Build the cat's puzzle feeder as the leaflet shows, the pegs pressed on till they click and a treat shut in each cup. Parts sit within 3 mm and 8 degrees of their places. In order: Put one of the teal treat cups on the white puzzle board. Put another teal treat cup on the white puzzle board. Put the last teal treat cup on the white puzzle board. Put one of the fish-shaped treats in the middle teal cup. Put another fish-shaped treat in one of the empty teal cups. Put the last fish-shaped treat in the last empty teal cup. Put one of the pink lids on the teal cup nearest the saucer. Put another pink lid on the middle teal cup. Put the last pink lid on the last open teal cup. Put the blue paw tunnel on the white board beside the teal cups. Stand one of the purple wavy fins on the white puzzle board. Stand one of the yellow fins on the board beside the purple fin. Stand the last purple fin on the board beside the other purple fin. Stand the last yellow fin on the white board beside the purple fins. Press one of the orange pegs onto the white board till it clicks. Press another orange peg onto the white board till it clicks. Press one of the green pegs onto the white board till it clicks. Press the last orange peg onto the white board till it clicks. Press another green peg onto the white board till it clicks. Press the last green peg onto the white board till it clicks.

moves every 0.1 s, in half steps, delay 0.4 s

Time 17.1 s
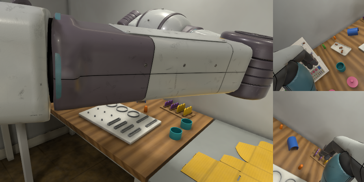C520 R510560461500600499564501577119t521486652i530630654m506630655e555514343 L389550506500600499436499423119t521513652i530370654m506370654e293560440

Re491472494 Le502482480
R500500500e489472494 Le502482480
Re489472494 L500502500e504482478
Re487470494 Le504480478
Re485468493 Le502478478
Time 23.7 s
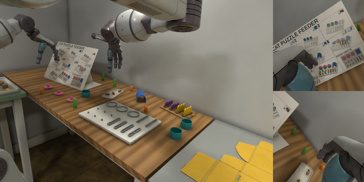C520 R467572532501600500523500597095t522500654i534613655m509616654e539490424 L362574551500600499456499410119t521514652i530370654m506370654e287553441

R415552478502468502500t500499500i500499500e468528518 L500536490502498500500
R428554481500472502500t500506500i500497500m500496500e470530517 L499520494
R444550485500478502500t499500500i500499500m500499500e475528514
R463540491500486502500t500501500m500499500e480522508
R479530494500492500500m500501500e487518504 L500500500
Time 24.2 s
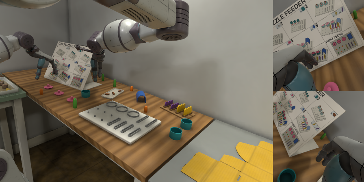C520 R442586526501600500492500600072t522511653i534603655m509604654e531498429 L361594545500600500459500409119t521514652i530370654m506370654e289560428

R492516499e494510501
R498508500t500501500e498504498
Re500500498
hold
hold
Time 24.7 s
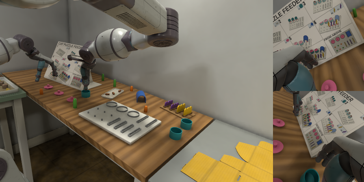C520 R429598522501600500474500597068t521513654i534602655m509602655e524504432 L361597544500600500459500409119t521514652i530370654m506370654e289560426

hold
R500498500
Li501500500
Li502500500m502500500
Li503500500m503500500
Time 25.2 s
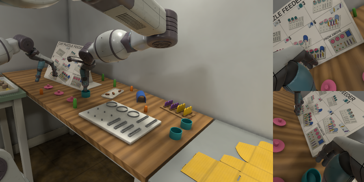C520 R429599522500600500474500596068t522514654i534602655m509602655e524505432 L361597544500600500459500409119t521514652i530370654m506370654e289560426

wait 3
Li501500500
hold
R502512500 Lt500497501i500506501m500503500
R504534499502500502500 Lt500494501i500510501m500507500
R504548499 Lt500491501i500512500m500510500
R504544499e493524497 Lt500489501i500510500m500511500
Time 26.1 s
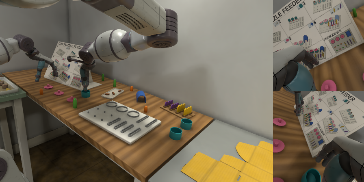C520 R429599522500600500474500596068t522514654i534602655m509602655e524505432 L361597544500600500459500409119t521514652i533371654m509370654e289560426

R500528500 Lt500489500i500510500m500511500
R500514500 Lt500489500i500510500m500511500
Lt500490500i500511500m500511500
Lt500490500i500511500m500511500
Lt500489500i500511500m500511500
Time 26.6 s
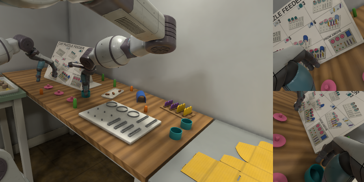C520 R429607522499600500474500596068t522514654i534602655m509602655e523510431 L361597544500600500459500409102t522504653i533384654m509380654e289561426

Lt500490500i500511500m500511500
Lt500491500i500511500m500511500
R500500502t500502500i500497500m500497500 Lt500491500i500511500m500511500
R500500502498500500500t500504500i500495500m500495500 Lt500491500i500511500m501511500
R498500502t500504500 Lt500490500i500505500m501511500
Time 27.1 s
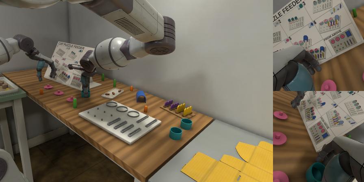C520 R429609522499600501474499596068t522514654i534602655m509602655e522511431 L361597544500600500459500409068t522488653i533401655m509397654e289560426

Rt500504500i500495500m500495500 Lt500490500i500505500m500505500
R500500502500500498500t500504500i500495500m500495500 Lt500489500i500504500m500505500
Rt500504500i500495500m500495500 Lt500498499i500503499
Rt500504500i500494500m500495500 Lt501491497i499507498m500508498
Rt500504500i500494500m500495500 Lt500499500i500501500m500502500
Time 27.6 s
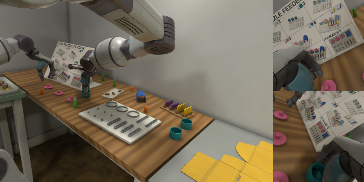C520 R429609522499600500474500596061t522517654i534598655m509598655e522511431 L361597544500600500459500409038t522474654i533417655m509415655e289560426

Rt500505500i500494500m500495500 Lt500496499m500502499
Rt499500500i500500499m500495500 Lt500489497i500504499m499504498
Rt500505499i500497499m500499499 Lt499501501i500499501m500499501
R500494498t501511498i499495499m500497498 Lt500500501i500501500m500500501
R502476498t501517497i499492499m500495498 Lt499506502i501496501m500496502
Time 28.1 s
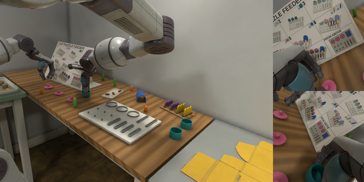C520 R429609522500600500474500596049t522521654i534590655m509591655e522511432 L361597544500600500459500409019t522462652i533423653m509423654e289561426

R509456494t501515498
R521440484t501515498i499491499m500493499
R538440469e549454475
R559446456m500493498e563454459
R571460446e569462444
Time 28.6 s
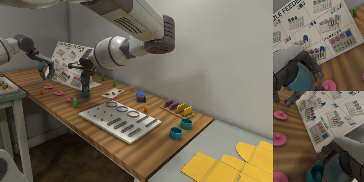C520 R429607522500600500474500596046t522523653i534589655m509589654e522510432 L361597544500600500459500409018t521461653i533423654m509422654e289561426

R578478439e571472434
R583490436498502502500e568478429
R583498436e563482424
R583504438e557484423
R580510442500500500500e551486424
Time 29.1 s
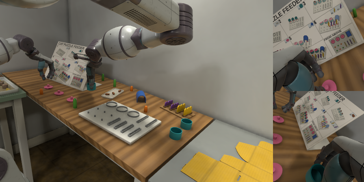C520 R441592513500600501474500597045t522523653i534589655m509589654e536500422 L361597544500600500459500409022t521463653i534421655m509421655e289560426

R573518445e542492428
R559524454e529498440
R543526467498502500500e518502459
R526530480
R512526492
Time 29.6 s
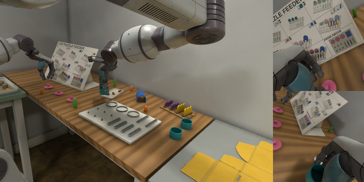C520 R463592497500600501475499597045t522523653i534589655m509589654e553495402 L361597544500600500459500409022t521463653i534421655m509421655e289561426

R502514498
hold
hold
hold
R502502500
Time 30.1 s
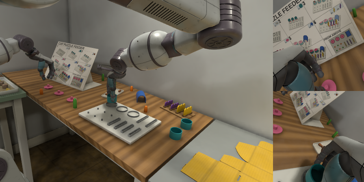C520 R473599489500600500476500597045t522523653i534589655m509589654e558497391 L361597544500600500459500409022t521463653i534421655m509421655e289560426

R502506500
R500510502500498502500
R500510502
R502510502500500502500
R500512500
R500512500
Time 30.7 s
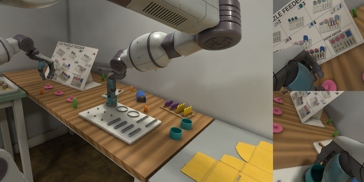C520 R474600489500600500476500597045t522523653i534589655m509589654e558497391 L361597544500600500459500409022t521463653i534421655m509421655e289560426

R500512500
R500512500
R500512498
R502510498
hold
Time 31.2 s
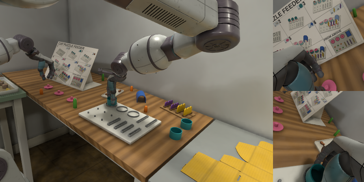C520 R474603489498600499475500597045t522523653i534589655m509589654e557499392 L361597544500600500459500409022t521463653i534421655m509421655e289560426

hold
hold
Rt501510499i499494499m500496499
R500502500t500502500i500499500m500499500
Rt500499500i500501500m500501500
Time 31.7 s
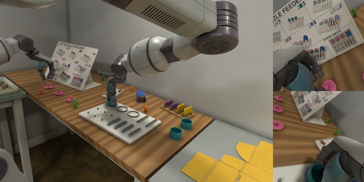C520 R473605489498600500475500597045t522523653i534589655m509589654e557500391 L361597544500600500459500409022t521463653i534421655m509421655e289560426

hold
Ri500501500m500501500
R502500498t500499500i500501500m500501500
R502494498t500496500i500504500m500504500
R502486500t500493500i499510500m500509500
R508474499t500491500i499512499m500511500e509476498
R521464498t500495500i500508499e514466490
R548460493500508500500t500498500e522464470
R576464488500516500500m500501500e528468450
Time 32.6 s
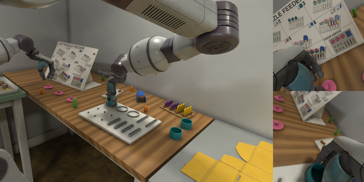C520 R474604489498600499475500597053t522519653i534593655m509593654e557500391 L361597544500600500459500409022t521463653i534421655m509421655e289560426

R597476483500518500500t500501500i500499500e528472438
R607488483500520500500e526478436
R611494482500522500500e522482435
R610500480498522500500e520486439
R608498477500520498500e516486438
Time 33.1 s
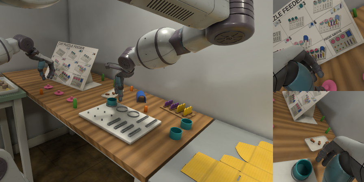C520 R486595487499600500482500598069t521513653i534603654m509603654e561493385 L361597544500600500459500409022t521463653i534421655m509421655e289560426

R607500471500520498500e514488435
R605500463500522500500e512488433
R603502458500522500500e510488433
R601500452500522498500e509488432
R597500447498520498500
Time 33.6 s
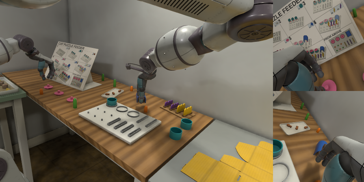C520 R515594482499600500501500600068t521514653i534602654m509602654e567488368 L361597544500600500459500409022t521463653i534421655m509420655e289561426

R594502442498520500500
R593500440500522500500
R589504437500522498500e498490433
R585510438500520498500e498486443
R575514447500518500500e496494455
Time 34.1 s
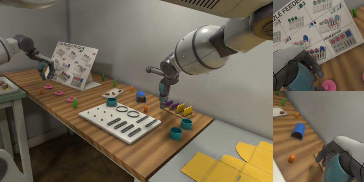C520 R543594469499600500521500598068t521514653i534602654m509602654e570485349 L361597544500600500459500409022t521463653i534421655m509421655e289561426

R561522456498514500500
R540524473498510498500
R521528484
R507518493500502500500
hold
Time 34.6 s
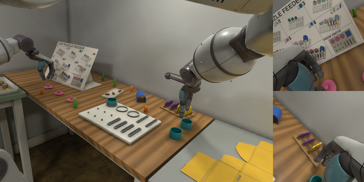C520 R565596454499600500539500592068t521514653i534602654m509602654e570482332 L361597544500600500459500409022t521463653i534421655m509421655e289560426

hold
hold
R498520502
R497538504500500498500
R497544504
R500532502
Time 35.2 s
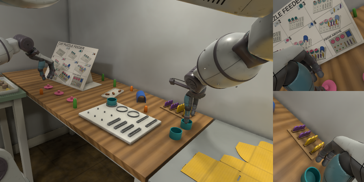C520 R569600451500600500542500591068t521514653i534602654m509602654e569484330 L361597544500600500459500409022t521463653i534421655m509420655e289560426

R500518498
hold
R498500500
hold
R500502502t500501500i500498500m500498500
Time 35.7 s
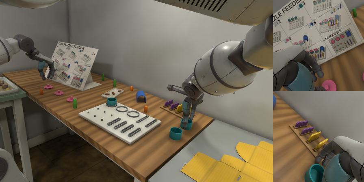C520 R569608451501600500542500591068t521514653i534602654m509602654e569488333 L361597544500600500459500409022t521463653i534421655m509420655e289560426

R500504502t500505500i500495500m500495500
R498504502500500502500i500495500
Ri500495500m500495500
Rt500504500i500495500m500495500
Rt500504500i500495500m500495500
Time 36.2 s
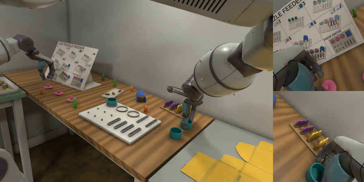C520 R569609451501600500542500591068t521514653i534602654m509602654e569488333 L361597544500600500459500409022t521463653i534421655m509420655e289560426

Rt500504500i500495500m500495500
Rt500504500i500495500m500495500
Rt500504500i500495500m500495500
Rt499500500i500501500m501500500
Rt500506499i499499500m500499499
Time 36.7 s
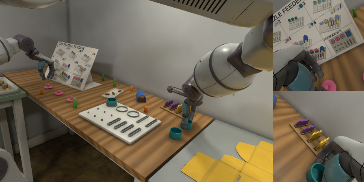C520 R568609451500600500542500591053t522520654i534594654m509594654e569489334 L361597544500600500459500409022t521463653i534421655m509420655e289560426

R500498500t501511498i499496499m500496498
R498482502t501515497i499493499m500493498
R491460502t501513498e503478493
R474442507t501514498i499492499m500492499
R453434514
